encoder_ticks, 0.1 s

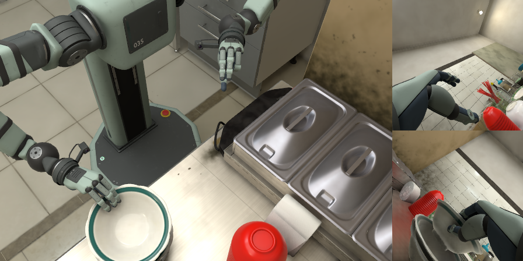R joints 157 64 -49 130 -77 7 -106, 436 -356 120, 76 19 -62, 60 16 79, 0, tips 14 33 104, 17 44 105, 5 40 105, -11 37 102. L joints 113 44 53 139 -43 39 -105, 450 -26 282, 60 -66 -44, -29 33 -90, 71, tips 13 3 105, 20 -81 106, 5 -82 105, -8 -34 56. Torso joints 603. Camera 810 -465 884, -41 40 -82, 69 72 1
3829,2777,1487,3528,1171,2122,845,0,14,33,104,17,44,105,5,40,105,-11,37,102,3338,2548,2656,3632,1560,2493,858,71,13,3,105,20,-81,106,5,-82,105,-8,-34,56,603

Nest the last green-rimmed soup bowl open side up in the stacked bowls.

3799,2819,1520,3491,1194,2094,823,0,11,59,91,17,26,96,4,34,101,-10,35,101,3338,2549,2655,3633,1560,2492,857,72,13,3,105,20,-81,106,5,-82,105,-8,-34,56,603
